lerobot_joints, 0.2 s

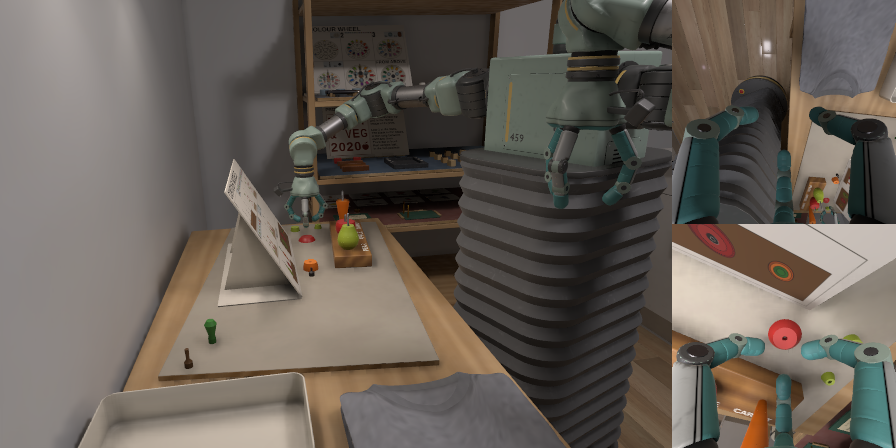R joints 69 86 -96 86 -110 74 -84, 341 -612 869, 0 0 -100, -47 -89 0, 43, tips 0 -32 137, 25 15 132, -25 14 132. L joints 96 58 -69 131 -121 136 36, 347 260 1141, 0 0 -100, 98 17 0, 66, tips 0 41 146, 36 -21 146, -35 -20 146. Torso joints 428. Base. Camera 948 644 1306, -47 -83 -30, -87 50 -3
{"right_j1.pos": 69.4, "right_j2.pos": 86.3, "right_j3.pos": -96.0, "right_j4.pos": 85.8, "right_j5.pos": -110.0, "right_j6.pos": 74.4, "right_j7.pos": -83.7, "right_grip.pos": 30, "right_thumb_x.pos": 0.0, "right_thumb_y.pos": -31.8, "right_thumb_z.pos": 136.7, "right_index_x.pos": 24.6, "right_index_y.pos": 14.6, "right_index_z.pos": 132.1, "right_middle_x.pos": -24.8, "right_middle_y.pos": 14.0, "right_middle_z.pos": 131.6, "left_j1.pos": 96.4, "left_j2.pos": 57.8, "left_j3.pos": -69.2, "left_j4.pos": 131.2, "left_j5.pos": -121.1, "left_j6.pos": 136.3, "left_j7.pos": 35.8, "left_grip.pos": 46, "left_thumb_x.pos": 0.0, "left_thumb_y.pos": 40.9, "left_thumb_z.pos": 146.3, "left_index_x.pos": 35.6, "left_index_y.pos": -20.6, "left_index_z.pos": 146.3, "left_middle_x.pos": -35.4, "left_middle_y.pos": -20.2, "left_middle_z.pos": 146.1, "t1.pos": 427.6, "forward.pos": 0.0, "left.pos": 0.0, "turn_left.pos": 0.0}

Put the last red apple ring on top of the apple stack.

{"right_j1.pos": 69.4, "right_j2.pos": 86.3, "right_j3.pos": -96.0, "right_j4.pos": 85.8, "right_j5.pos": -110.0, "right_j6.pos": 74.4, "right_j7.pos": -83.7, "right_grip.pos": 34, "right_thumb_x.pos": 0.0, "right_thumb_y.pos": -31.9, "right_thumb_z.pos": 133.1, "right_index_x.pos": 27.8, "right_index_y.pos": 15.8, "right_index_z.pos": 133.0, "right_middle_x.pos": -28.4, "right_middle_y.pos": 15.7, "right_middle_z.pos": 132.7, "left_j1.pos": 96.4, "left_j2.pos": 57.8, "left_j3.pos": -69.2, "left_j4.pos": 131.2, "left_j5.pos": -121.1, "left_j6.pos": 136.3, "left_j7.pos": 35.8, "left_grip.pos": 46, "left_thumb_x.pos": 0.0, "left_thumb_y.pos": 41.0, "left_thumb_z.pos": 146.3, "left_index_x.pos": 35.2, "left_index_y.pos": -20.6, "left_index_z.pos": 146.4, "left_middle_x.pos": -35.3, "left_middle_y.pos": -19.7, "left_middle_z.pos": 146.1, "t1.pos": 427.6, "forward.pos": -0.1, "left.pos": 0.0, "turn_left.pos": 0.0}
